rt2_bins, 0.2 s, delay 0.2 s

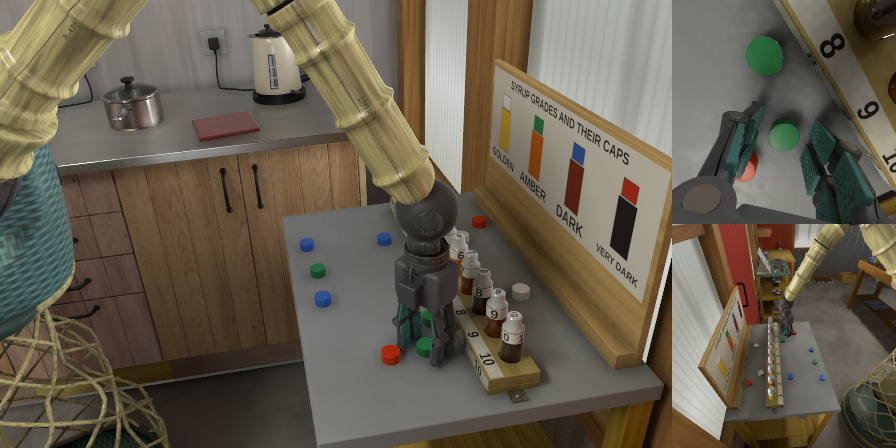R 591 -626 882, -1 0 -100, 25 -97 0, 49. Base. Camera 126 -1179 1497, 44 76 -49, 84 -53 -7

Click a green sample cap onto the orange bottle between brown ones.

0 128 128 128 128 128 128 229 128 128 128
